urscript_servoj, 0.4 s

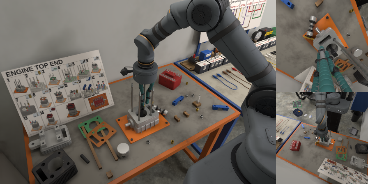R joints 49 -72 45 91 -14 52 95, 545 43 108, 0 0 -100, -100 -8 0, 16. Torso joints 791. Base. Camera 35 383 684, 65 -39 -65, -50 -86 2
servoj([0.8556, -1.2559, 0.7869, 1.5804, -0.2422, 0.9075, 1.6538])
rq_move(222)
set_torso([0.791])
set_base([0.000, 0.000, 0.0000])

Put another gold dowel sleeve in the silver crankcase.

servoj([0.8603, -1.2552, 0.7752, 1.5842, -0.2331, 0.9112, 1.6402])
rq_move(205)
set_base([0.000, 0.000, -0.0003])
